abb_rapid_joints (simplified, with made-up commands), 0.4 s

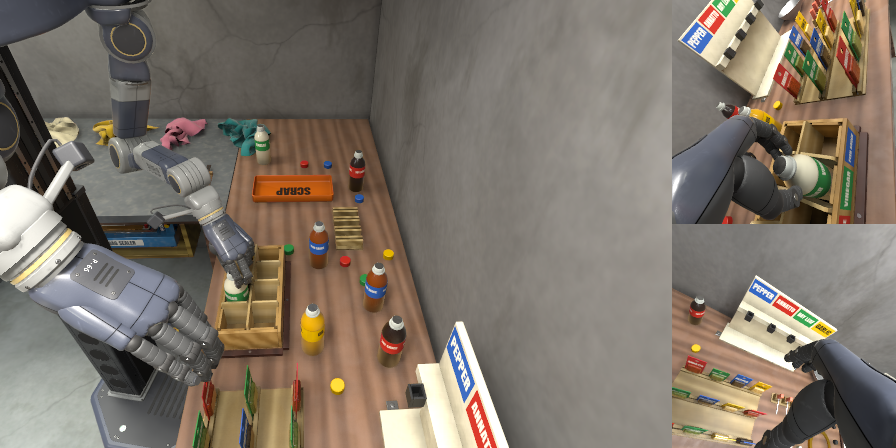R joints 82 70 -50 105 70 -96 8, 430 -412 450, 0 0 -100, 100 0 0, 96, tips 15 -12 123, 21 106 124, 4 106 125, -13 107 122, -28 104 102. L joints 33 -12 -71 104 -13 -60 -3, 350 -57 144, 8 2 -100, -79 61 -5, 38, tips 15 -20 124, 24 -73 125, 6 -73 125, -10 -41 61, -22 -40 55. Torso joints 745. Base. Camera 636 -624 834, -8 75 -66, 99 14 4
T_ROB_R: MoveAbsJ [81.6,70.2,-49.7,105.4,70.3,-96.1,8.5], v10, fine, tool0;
T_ROB_R: g_MoveTo 96.0;
T_ROB_R: Set_thumb [14.9,-12.0,123.1];
T_ROB_R: Set_index [21.1,105.6,124.2];
T_ROB_R: Set_middle [3.9,106.3,125.3];
T_ROB_R: Set_ring [-12.6,106.7,121.6];
T_ROB_R: Set_little [-28.1,104.4,102.2];
T_ROB_L: MoveAbsJ [32.7,-12.0,-70.9,104.4,-13.4,-60.0,-3.1], v10, fine, tool0;
T_ROB_L: g_MoveTo 37.8;
T_ROB_L: Set_thumb [15.0,-20.2,124.2];
T_ROB_L: Set_index [23.9,-73.3,125.3];
T_ROB_L: Set_middle [6.3,-72.6,125.0];
T_ROB_L: Set_ring [-9.5,-41.3,61.3];
T_ROB_L: Set_little [-21.7,-40.2,55.4];
Set_torso [745.0];
Set_base [0.0,0.0,0.0];

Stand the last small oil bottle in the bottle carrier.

T_ROB_R: MoveAbsJ [81.5,70.3,-49.8,105.3,70.2,-96.1,8.5], v10, fine, tool0;
T_ROB_L: MoveAbsJ [37.4,-3.2,-81.8,107.2,-10.3,-66.9,4.1], v150, fine, tool0;
T_ROB_L: g_MoveTo 38.0;
T_ROB_L: Set_thumb [14.7,-20.2,124.2];
T_ROB_L: Set_index [23.8,-73.0,125.3];
T_ROB_L: Set_middle [6.3,-72.8,124.9];
T_ROB_L: Set_ring [-10.5,-41.0,64.0];
T_ROB_L: Set_little [-20.7,-39.3,59.2];
